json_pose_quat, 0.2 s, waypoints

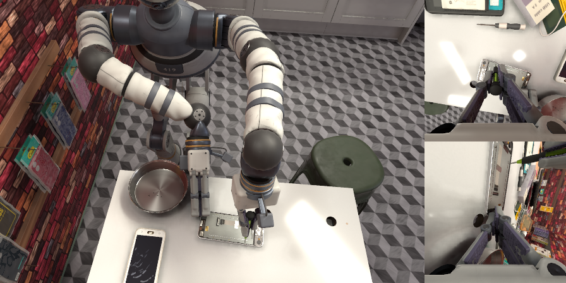R 579 156 23, 82 11 -55, 55 8 83, 0. L 630 269 90, 17 2 -99, 22 -97 2, 11. Camera 891 196 745, -59 -3 -81, -8 100 2
{"right": {"position": [0.579, 0.156, 0.023], "rotation": [0.311, 0.578, 0.665, 0.355], "gripper": 0.000}, "left": {"position": [0.630, 0.269, 0.090], "rotation": [0.001, 0.990, 0.113, 0.086], "gripper": 0.011}}

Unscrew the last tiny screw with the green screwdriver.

{"right": {"position": [0.579, 0.156, 0.019], "rotation": [0.309, 0.579, 0.667, 0.352]}, "left": {"position": [0.631, 0.269, 0.087], "rotation": [0.001, 0.990, 0.115, 0.084], "gripper": 0.000}}
